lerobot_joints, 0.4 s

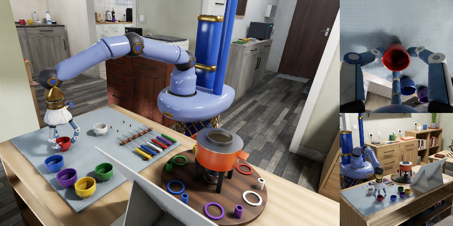R joints 8 67 -9 47 9 66 -108, 682 -121 44, 0 0 -100, -6 100 0, 51, tips 0 -34 146, 29 17 146, -29 16 146. Torso joints 461. Base. Camera 997 620 531, -72 -54 -44, -62 79 6
{"j1.pos": 7.7, "j2.pos": 66.7, "j3.pos": -8.7, "j4.pos": 47.4, "j5.pos": 8.9, "j6.pos": 66.4, "j7.pos": -108.2, "grip.pos": 36, "thumb_x.pos": 0.0, "thumb_y.pos": -34.2, "thumb_z.pos": 145.8, "index_x.pos": 28.5, "index_y.pos": 16.6, "index_z.pos": 145.6, "middle_x.pos": -28.7, "middle_y.pos": 16.1, "middle_z.pos": 145.7, "t1.pos": 461.5, "forward.pos": 0.0, "left.pos": 0.0, "turn_left.pos": 0.0}

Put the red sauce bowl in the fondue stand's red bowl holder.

{"j1.pos": 7.7, "j2.pos": 65.4, "j3.pos": -8.6, "j4.pos": 47.1, "j5.pos": 8.7, "j6.pos": 67.9, "j7.pos": -108.1, "grip.pos": 25, "thumb_x.pos": 0.0, "thumb_y.pos": -22.1, "thumb_z.pos": 141.8, "index_x.pos": 12.5, "index_y.pos": 6.8, "index_z.pos": 139.6, "middle_x.pos": -11.8, "middle_y.pos": 7.2, "middle_z.pos": 139.7, "t1.pos": 461.5, "forward.pos": 0.0, "left.pos": 0.0, "turn_left.pos": 0.0}
